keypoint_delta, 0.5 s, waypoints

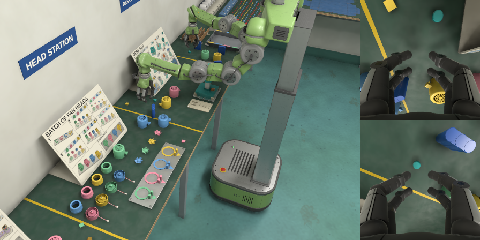R 114 1121 2223, 0 100 0, 99 0 12, 31, tips 19 -24 147, 18 23 147, -18 23 147, -18 -23 147. L -173 1142 1572, 0 100 0, 52 0 85, 30, tips 18 23 146, 18 -23 147, -18 -23 147, -18 23 146. Base. Camera 1197, 2 64 77, 100 -3 0

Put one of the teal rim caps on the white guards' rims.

R492558501495501501504501503i500500500m500500500r500500500 L500500500t500500500i500500499m500500500r500500500 B500500500
